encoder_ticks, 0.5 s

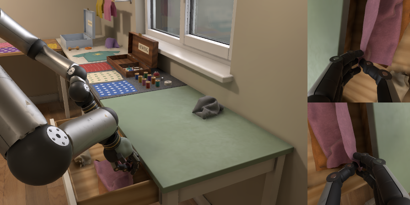R joints 32 45 -70 107 -35 -47 113, 485 -128 748, 42 21 -88, 91 -10 41, 0, tips 0 -9 146, 23 -3 145, 0 8 149, -23 -1 145. L joints 40 38 -79 106 -38 -52 122, 479 71 752, 42 -20 -88, -91 -9 -41, 0, tips 0 9 145, 23 0 145, 0 -8 149, -23 0 144. Torso joints 775. Base. Camera 235 -896 1327, 37 84 -39, 91 -41 -1
2415,2563,1254,3267,1649,1511,3330,0,0,-9,146,23,-3,145,0,8,149,-23,-1,145,2500,2483,1151,3255,1619,1457,3436,0,0,9,145,23,0,145,0,-8,149,-23,0,144,775,0,0,2048

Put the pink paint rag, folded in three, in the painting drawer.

2379,2572,1216,3282,1753,1481,3269,0,0,2,142,23,-4,145,0,-2,145,-23,-2,145,2472,2491,1107,3265,1715,1428,3385,0,0,0,141,23,1,145,0,4,144,-23,0,144,775,0,0,2048
